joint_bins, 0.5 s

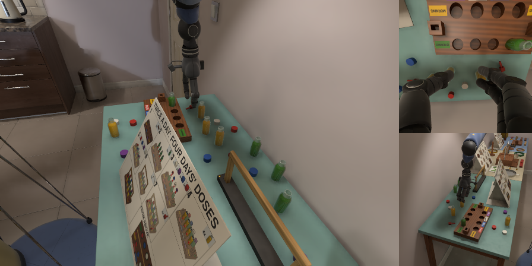R joints 103 25 -120 101 -65 3 100, 780 -102 148, 7 -2 -100, 43 90 1, 51, tips 0 -37 176, 15 36 178, -15 36 178. Torso joints 757. Camera 337 -680 543, 51 59 -62, 79 -62 6

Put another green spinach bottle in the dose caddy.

138 164 112 138 136 130 50 85 128 128 128 128 128 128 128 128 128 130
